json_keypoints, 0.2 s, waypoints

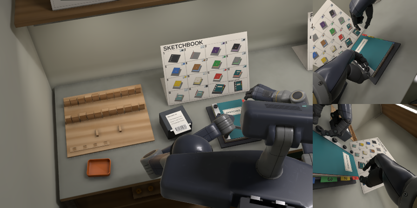R 659 27 97, 38 41 -83, 4 89 45, 9, tips 15 30 124, 15 64 126, 6 44 74, -10 40 66, -21 39 60. L 478 107 65, 0 -1 -100, -100 4 0, 20, tips 14 -29 124, 23 -64 125, 6 -64 125, -10 -43 56, -22 -41 51. Base. Camera -494 141 1422, 61 18 -77, 23 -97 -4
{"right": {"points": [612.8, -21.9, 196.4, 658.0, 14.0, 90.2, 659.1, 39.9, 103.5], "thumb": [14.9, 29.6, 124.2], "index": [15.2, 63.6, 125.5], "middle": [6.4, 43.8, 74.1], "ring": [-9.6, 40.0, 66.2], "little": [-21.3, 39.3, 59.6]}, "left": {"points": [477.8, 107.7, 184.5, 458.0, 107.4, 64.5, 497.8, 106.0, 64.6], "thumb": [14.4, -29.3, 123.8], "index": [23.4, -64.3, 124.9], "middle": [6.0, -64.0, 124.6], "ring": [-9.8, -43.2, 55.6], "little": [-21.6, -41.5, 50.6]}, "base": [0.0, 0.0, 0.000]}

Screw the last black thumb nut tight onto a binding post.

{"right": {"points": [613.4, -22.3, 196.4, 658.3, 13.6, 90.0, 659.5, 39.5, 103.2], "thumb": [14.9, 29.9, 124.2], "index": [15.5, 63.7, 125.7], "middle": [6.4, 43.7, 73.2], "ring": [-9.7, 40.1, 64.8], "little": [-21.1, 39.3, 59.7]}, "left": {"points": [477.8, 106.3, 182.5, 459.5, 98.6, 62.5, 496.3, 114.8, 62.6], "thumb": [14.3, -30.0, 123.9], "index": [23.4, -64.4, 124.9], "middle": [5.9, -63.2, 125.2], "ring": [-9.9, -42.8, 56.5], "little": [-21.3, -41.5, 50.6]}, "base": [0.2, -0.4, 0.000]}
